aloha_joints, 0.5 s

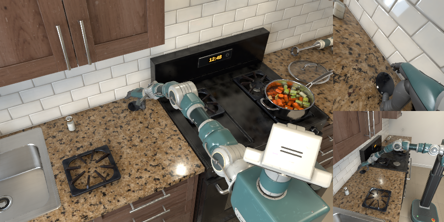R joints 20 95 -107 41 58 17 100, 118 -900 22, 3 -17 -98, 43 -89 17, 90, tips 16 16 107, 23 122 116, 4 120 123, -13 118 117, -21 39 60. Torso joints 779. Base. Camera 506 276 1166, -31 -65 -70, -90 44 0
[0.353, 1.656, -1.868, 0.722, 1.020, 0.305, 1.739, 0.94, 0.016, 0.016, 0.107, 0.023, 0.122, 0.116, 0.004, 0.120, 0.123, -0.013, 0.118, 0.117, -0.021, 0.039, 0.060, 0.779, 0.000, 0.000, 0.000]

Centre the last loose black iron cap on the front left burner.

[0.405, 1.668, -1.889, 0.785, 1.185, 0.268, 1.538, 0.94, 0.016, 0.015, 0.108, 0.023, 0.122, 0.116, 0.004, 0.119, 0.123, -0.013, 0.117, 0.118, -0.021, 0.039, 0.060, 0.779, 0.000, 0.000, 0.000]
